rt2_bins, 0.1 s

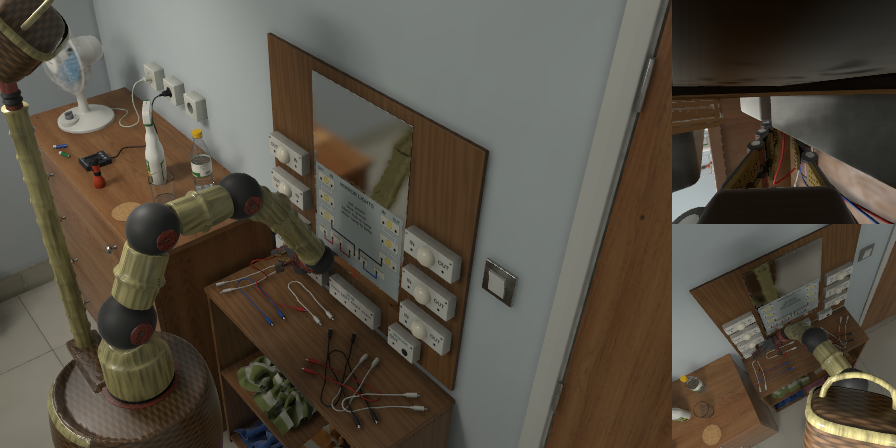R 630 292 79, 8 84 -53, 1 -53 -84, 17. Base. Camera -299 -1181 1513, 49 63 -60, 79 -62 0

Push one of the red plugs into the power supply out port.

0 128 128 128 128 128 128 209 128 128 128
